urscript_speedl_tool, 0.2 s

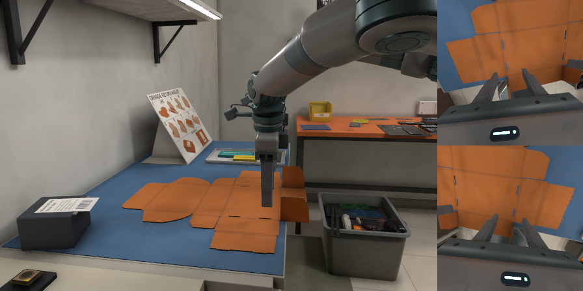R 155 303 1008, -3 98 -17, 19 18 97, 68. L 112 303 787, 4 98 17, 19 -18 97, 68. Base. Camera 374, 0 23 97, 100 2 0

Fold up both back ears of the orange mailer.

speedl(in_tool([0.203, 0.043, 0.009, -0.16, 0.03, 0.00]), a=5) # right
rq_move(100) # right
speedl(in_tool([0.200, -0.035, 0.014, 0.15, 0.00, 0.00]), a=5) # left
rq_move(99) # left
set_base([0.000, 0.000, 0.00])
